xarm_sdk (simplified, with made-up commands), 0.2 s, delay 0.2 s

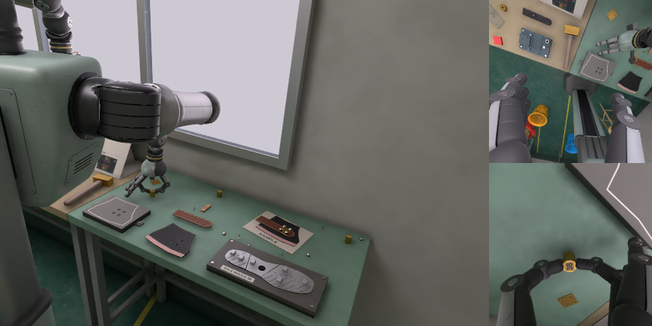R 552 -34 21, -4 9 -100, -43 90 10, 15, tips 0 -19 129, 23 90 139, 0 14 130, -23 92 138. L 446 192 395, 0 0 -100, 0 -100 0, 126, tips 0 76 145, 23 -74 147, 0 -74 147, -23 -74 147. Base. Camera -495 -558 701, 90 14 -42, 19 -98 8
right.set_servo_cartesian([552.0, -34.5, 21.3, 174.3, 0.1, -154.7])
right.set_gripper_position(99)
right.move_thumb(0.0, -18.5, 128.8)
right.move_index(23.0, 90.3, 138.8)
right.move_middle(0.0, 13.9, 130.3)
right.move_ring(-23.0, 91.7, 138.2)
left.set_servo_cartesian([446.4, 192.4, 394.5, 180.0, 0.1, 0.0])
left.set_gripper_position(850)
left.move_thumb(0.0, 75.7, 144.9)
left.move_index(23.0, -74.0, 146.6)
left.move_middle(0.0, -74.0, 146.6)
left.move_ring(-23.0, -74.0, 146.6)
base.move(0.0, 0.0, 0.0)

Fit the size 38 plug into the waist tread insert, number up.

right.set_servo_cartesian([536.1, -60.3, 67.4, 174.3, 0.0, -152.2])
right.set_gripper_position(1)
right.move_thumb(0.0, -2.3, 119.3)
right.move_index(23.0, 86.4, 141.3)
right.move_middle(0.0, -10.2, 113.2)
right.move_ring(-23.0, 89.1, 140.2)
left.set_servo_cartesian([446.4, 192.9, 394.5, 180.0, 0.1, 0.0])
